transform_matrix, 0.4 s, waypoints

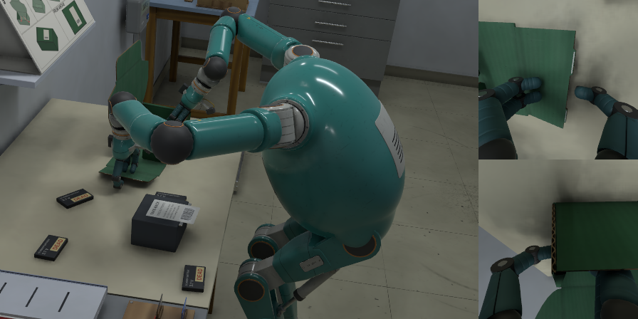R 468 -113 26, 52 4 -85, -7 100 0, 5, tips 0 -12 128, 12 10 129, -12 9 129. L 482 250 6, 0 -14 -99, -3 99 -14, 45, tips 0 32 129, 12 -31 131, -12 -31 131. Base. Camera -104 1819 972, 15 -87 -46, -97 -23 11
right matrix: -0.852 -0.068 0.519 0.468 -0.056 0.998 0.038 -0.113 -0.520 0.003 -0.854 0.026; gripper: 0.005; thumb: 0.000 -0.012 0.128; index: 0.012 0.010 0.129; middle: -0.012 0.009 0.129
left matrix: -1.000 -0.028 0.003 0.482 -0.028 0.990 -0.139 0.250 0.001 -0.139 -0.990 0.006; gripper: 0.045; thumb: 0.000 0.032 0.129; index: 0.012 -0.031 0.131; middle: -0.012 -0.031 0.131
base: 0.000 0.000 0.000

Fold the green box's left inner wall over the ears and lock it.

right matrix: -0.856 -0.071 0.512 0.467 -0.060 0.997 0.039 -0.112 -0.514 0.003 -0.858 0.021; gripper: 0.000; thumb: 0.000 0.001 0.120; index: 0.012 0.001 0.124; middle: -0.012 -0.001 0.124
left matrix: -1.000 -0.005 0.000 0.481 -0.005 0.992 -0.124 0.219 0.001 -0.124 -0.992 0.005; gripper: 0.046; thumb: 0.000 0.032 0.130
